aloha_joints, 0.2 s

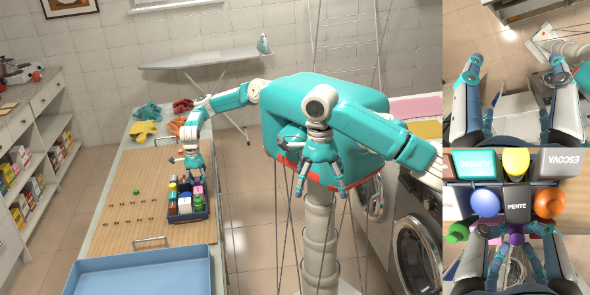R joints 26 67 -34 123 -111 94 37, 351 -349 113, 1 -1 -100, -97 -25 -1, 35, tips 0 -24 123, 24 0 123, 0 25 123, -24 0 123. L joints 77 81 -35 120 -62 115 -25, 327 321 422, 0 0 -100, 0 -100 0, 126, tips 0 73 123, 73 0 123, 0 -73 123, -73 0 123. Torso joints 562. Base. Camera 935 913 996, -44 -76 -47, -83 55 -12
[1.338, 1.413, -0.604, 2.088, -1.078, 2.002, -0.438, 1.00, 0.000, 0.073, 0.123, 0.073, 0.000, 0.123, 0.000, -0.073, 0.123, -0.073, 0.000, 0.123, 0.462, 1.168, -0.596, 2.145, -1.938, 1.647, 0.643, 0.28, 0.000, -0.024, 0.123, 0.024, 0.000, 0.123, 0.000, 0.025, 0.123, -0.024, 0.000, 0.123, 0.562, 0.000, 0.000, 0.000]

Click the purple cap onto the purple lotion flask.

[1.337, 1.413, -0.604, 2.088, -1.079, 2.002, -0.438, 1.00, 0.000, 0.073, 0.123, 0.073, 0.000, 0.123, 0.000, -0.073, 0.123, -0.073, 0.000, 0.123, 0.466, 1.169, -0.594, 2.149, -1.933, 1.652, 0.646, 0.28, 0.000, -0.023, 0.123, 0.025, 0.000, 0.123, 0.000, 0.025, 0.123, -0.024, 0.000, 0.123, 0.562, 0.000, 0.000, 0.000]
